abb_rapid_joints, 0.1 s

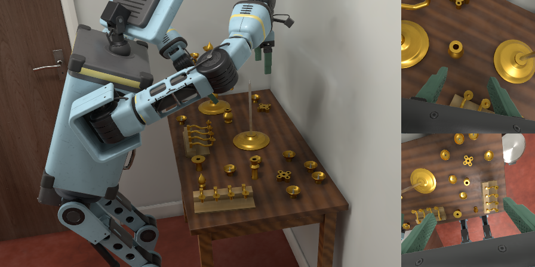R joints 134 8 -78 59 -80 113 -125, 552 -57 464, 0 0 -100, 0 -100 0, 110. L joints -18 119 13 136 40 -50 101, 436 363 162, 52 11 -85, 20 -98 0, 66. Torso joints 432. Base. Camera 179 -1474 1055, 9 86 -50, 99 -15 -8
T_ROB_R: MoveAbsJ [134.1,8.3,-77.7,59.1,-79.5,112.8,-124.9], vmax, fine, tool0;
T_ROB_R: g_MoveTo 110.0;
T_ROB_L: MoveAbsJ [-18.3,119.4,12.5,135.6,39.9,-50.4,101.0], vmax, fine, tool0;
T_ROB_L: g_MoveTo 66.2;
Set_torso [432.0];
Set_base [0.0,0.0,0.0];

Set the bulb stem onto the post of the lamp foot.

T_ROB_L: MoveAbsJ [-33.9,116.0,17.9,129.1,22.6,-50.8,108.8], vmax, fine, tool0;
Set_base [-0.1,-0.1,0.0];
